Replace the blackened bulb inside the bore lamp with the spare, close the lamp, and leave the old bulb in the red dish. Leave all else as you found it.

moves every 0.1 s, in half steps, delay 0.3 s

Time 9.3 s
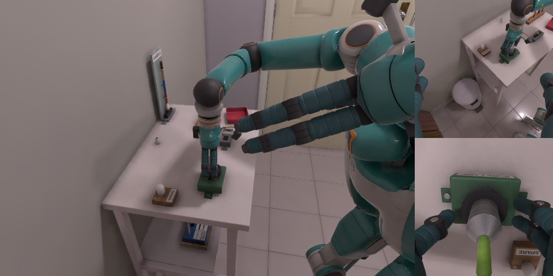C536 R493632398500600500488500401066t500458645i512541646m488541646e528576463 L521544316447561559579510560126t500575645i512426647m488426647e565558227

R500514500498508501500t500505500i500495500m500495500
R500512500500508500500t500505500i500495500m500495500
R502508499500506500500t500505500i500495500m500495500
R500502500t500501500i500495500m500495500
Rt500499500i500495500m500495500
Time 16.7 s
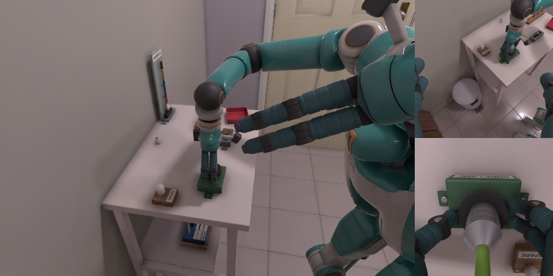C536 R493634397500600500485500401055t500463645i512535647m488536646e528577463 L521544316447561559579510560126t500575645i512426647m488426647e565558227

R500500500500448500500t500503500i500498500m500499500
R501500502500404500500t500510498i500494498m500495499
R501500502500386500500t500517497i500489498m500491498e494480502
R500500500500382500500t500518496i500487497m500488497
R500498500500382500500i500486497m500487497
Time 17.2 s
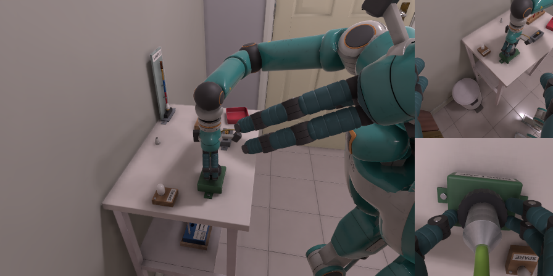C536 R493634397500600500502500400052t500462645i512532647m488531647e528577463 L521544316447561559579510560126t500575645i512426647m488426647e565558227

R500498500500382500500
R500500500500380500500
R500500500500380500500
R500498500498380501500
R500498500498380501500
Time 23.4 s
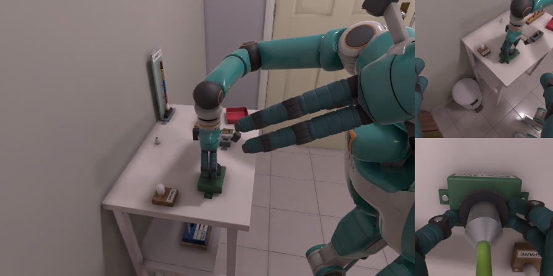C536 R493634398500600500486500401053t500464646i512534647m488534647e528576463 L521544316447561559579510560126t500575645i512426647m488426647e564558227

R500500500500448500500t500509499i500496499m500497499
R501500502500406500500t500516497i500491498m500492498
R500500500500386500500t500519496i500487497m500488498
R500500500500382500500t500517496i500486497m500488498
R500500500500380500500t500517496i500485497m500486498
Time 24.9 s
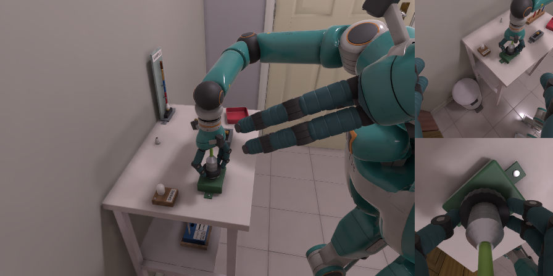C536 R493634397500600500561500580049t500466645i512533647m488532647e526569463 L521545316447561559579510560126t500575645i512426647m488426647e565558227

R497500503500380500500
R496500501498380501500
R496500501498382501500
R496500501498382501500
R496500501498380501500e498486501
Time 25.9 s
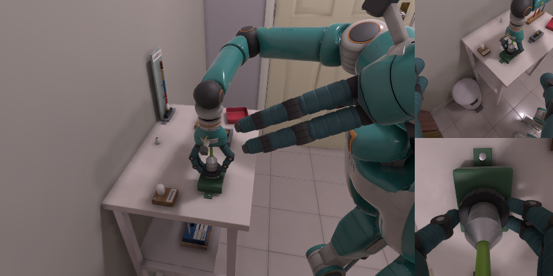C536 R493633398500600500400500498049t500466645i512532647m488531647e526564464 L521544316447561559579510560126t500575645i512426647m488426647e565558227

R500496500498390501500
R500498500500432500500
R500500500500476500500
hold
hold
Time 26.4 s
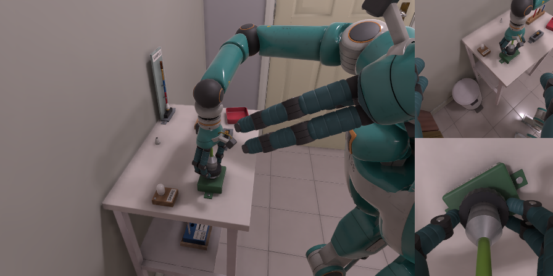C536 R493633398500600500443500418049t500466645i512532647m488531647e526563464 L521544316447561559579510560126t500575645i512426647m488426647e565558227

R500504500
R500508500t500514497i500490498m500491498
Rt500505499i500497499m500497499
Rt500499500i500501500m500501500
Rt500498500i500502500m500502500
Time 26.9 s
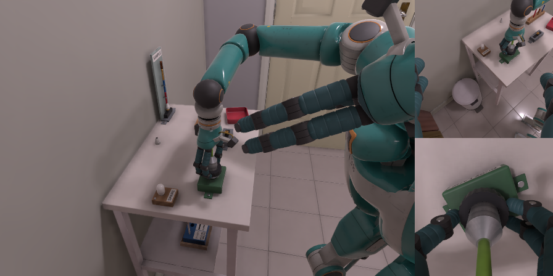C536 R493633398500600500446500416049t500466645i512532647m488531647e526563464 L521544316447561559579510560126t500575645i512426647m488426647e565558227

R500500500500502500500t500497500i500503500m500503500
R501490502500508500500
R501478502502514499500
R500472500502516499500t500501500m500502500
R502472499500516500500t500501500
R501482502500510500500
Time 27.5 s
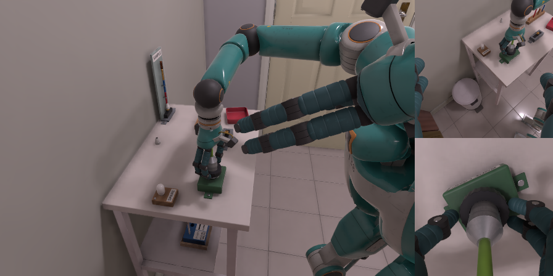C536 R493631398500600500441500419056t500462645i512536647m488535647e526562464 L521544316447561559579510560126t500575645i512426647m488426647e565558227

hold
hold
hold
Rt500505500i500495500m500495500
hold
Rt500505500i500495500m500495500
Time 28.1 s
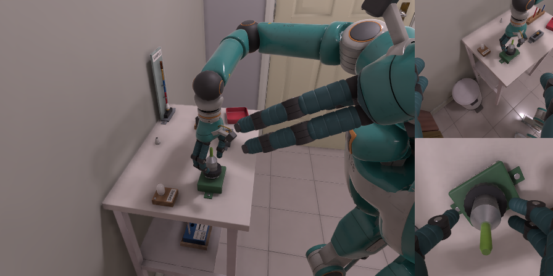C536 R493627398500600500436500424056t500463645i512536646m488536647e526560464 L521545316447561559579510560126t500575645i512426647m488426647e565558227

Rt500505500i500495500m500495500
Rt500505500i500495500m500495500
Rt500505500i500495500m500495500
Rt500505500i500495500m500495500
Rt500505500i500495500m500495500
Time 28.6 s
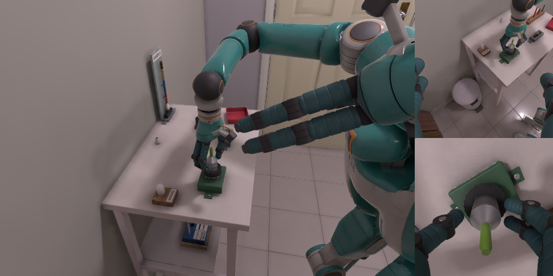C536 R493627398500600500436500424044t500469646i512530647m488530647e526560464 L521544316447561559579510560126t500575645i512426647m488426647e565558227

Rt500505500i500495500m500495500
Rt500505500i500495500m500495500
Rt500505500i500495500m500495500
Rt500501500i500499500m500495500
Rm500495500
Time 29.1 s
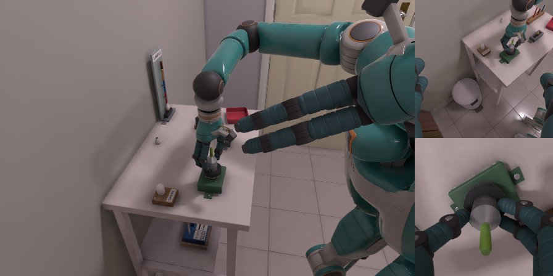C536 R493628398500600500436500424029t500477646i512523647m488522647e526560464 L521544316447561559579510560126t500575645i512426647m488426647e565558227

Rt500510497i500492498m500493498
Rt500520492i500485495m500487495
Rt500521492i500484495
R500498500t500520492m500486495
R500492500i500484495
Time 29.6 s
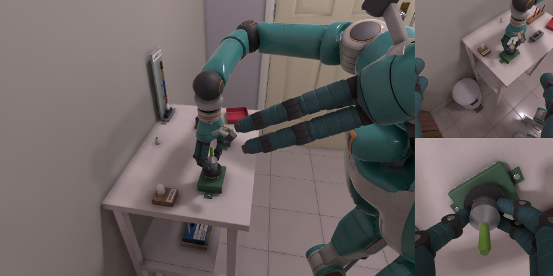C536 R493627398500600500436500424024t500479646i512521647m488519647e526560464 L521545316447561559579510560126t500575645i512426647m488426647e565558227

R500488500
R500488500
R500488500
R500490500i500488495m500483493
R500490500
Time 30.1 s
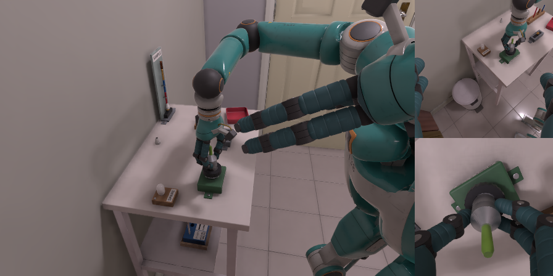C536 R493626398500600500436500424023t500480645i512519646m488520647e526560464 L521544316447561559579510560126t500575645i512426647m488426647e565558227

R498490501
R498484501500502500500i500491497m500482493
R500478500500506500500e500482500
R500466500500508500500
R498452501500512500500
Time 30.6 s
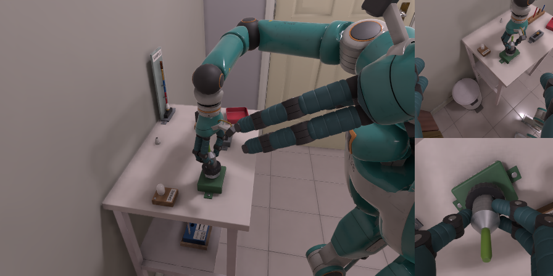C536 R493622398500600500435500424022t500480645i512517645m488521647e526558464 L521544316447561559579510560126t500575645i512426647m488426647e565558227

R491450506500530500500
R477458514500556500500t500521492i500490497m500480493
R464474522502578499500t500523490i500488496m500478492
R455488526500590500500t500525488i500486495m500476490
R452498529501596502500t500526488i500485494
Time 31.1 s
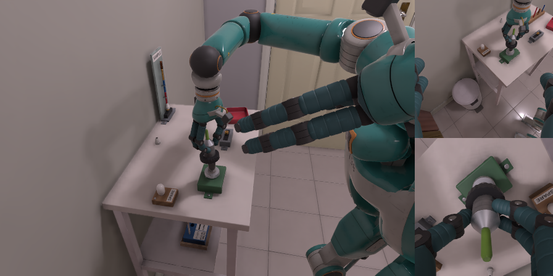C536 R491611400500600500418500443022t500480645i512517646m488521647e526552465 L521544316447561559579510560126t500575645i512426647m488426647e565558227

R452502531502596501500m500475490
R454500531502596501500e497494497
R454500529501596502500e497494497
R454502529501596502500e497500495
R454506529501596502500e494502491
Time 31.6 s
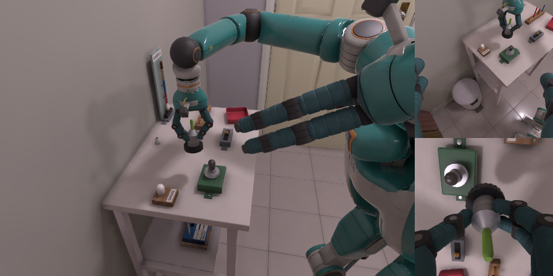C536 R478610407500600500404500528022t500481645i512517646m488521647e526551464 L521545316447561559579510560126t500575645i512426647m488426647e565558227

R461524525501586502500
R475552517500566500500
R488570509500544500500
R497572503501528502500
R500564500501518502500
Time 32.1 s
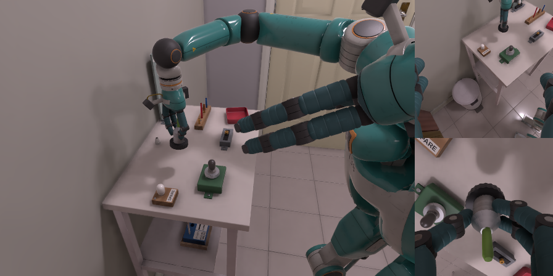C536 R468614414500600500450500587022t500481645i512517646m488521647e525552463 L521545316447561559579510560126t500575645i512426647m488426647e565558227

R502554499500512500500
R500544500500510500500
R500532500500508500500
R500520500
R500508500501502502500
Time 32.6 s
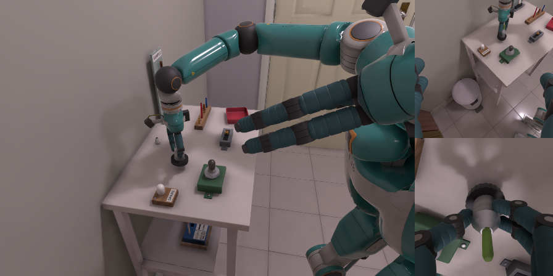C536 R467632415500600500472500596022t500481645i512517646m488521647e524562461 L521544316447561559579510560126t500575645i512426647m488426647e565558227

hold
hold
Rt500525488i500486495m500474489
R502504499
R502512499
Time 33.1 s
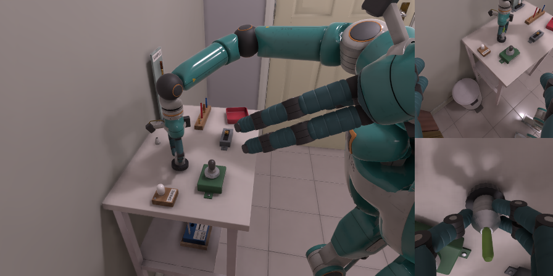C536 R467635415500600500474500597022t500481645i512517646m488521647e524563461 L521544316447561559579510560126t500575645i512426647m488426647e565558227

R499516498
R499516498
R500512500
R501508502
R501508502
hold
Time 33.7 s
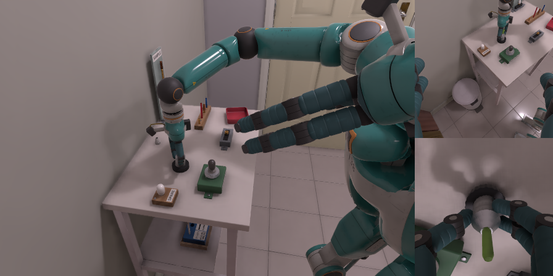C536 R467638415500600500474500597022t500481645i512517646m488521647e524565461 L521545316447561559579510560126t500575645i512426647m488426647e565558227

hold
R500500500
hold
hold
hold
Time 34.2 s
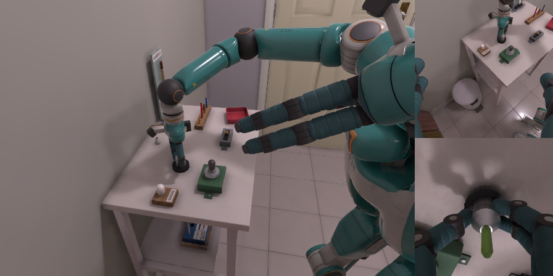C536 R467638415500600501474499597022t500480645i512517646m488521647e524565461 L521545316447561559579510560126t500575645i512426647m488426647e565558227

R500500500
hold
hold
hold
Rt500524489i500487495m500475489
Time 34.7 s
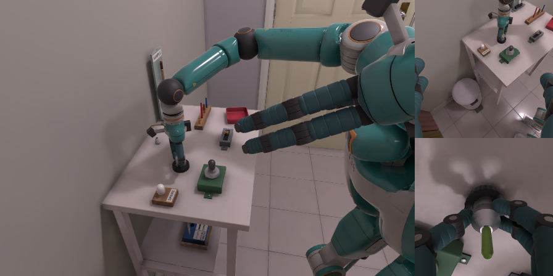C536 R467638415500600500474499597022t500480645i512517646m488521647e524565461 L521544316447561559579510560126t500575645i512426647m488426647e565558227

R500504500t500512496i500494498m500488496
R501506502t500499500i500501500m500500501
R501506502t500498500i500502500m500501500
R501504502500504500500t500497500i500503500m500502500
R500494500500512500500t500497500i500504500m500503500
R500482500500524500500t500492500i500510500m500508500
R498468501500542500500t500492500
